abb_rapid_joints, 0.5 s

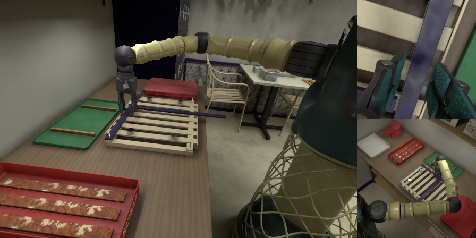R joints 98 91 77 96 88 85 -36, 581 -751 55, 1 0 -100, 67 -74 1, 39. Torso joints 633. Base. Camera 971 -38 457, -62 -61 -49, -73 68 8
MoveAbsJ [98.2,90.7,77.2,96.4,88.2,85.2,-36.2], vmax, fine, tool0;
g_MoveTo 38.8;
Set_torso [633.1];
Set_base [0.0,0.0,0.0];

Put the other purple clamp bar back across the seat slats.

MoveAbsJ [99.1,91.0,77.7,96.6,88.4,86.6,-35.8], vmax, fine, tool0;
Set_base [-0.1,0.0,0.0];
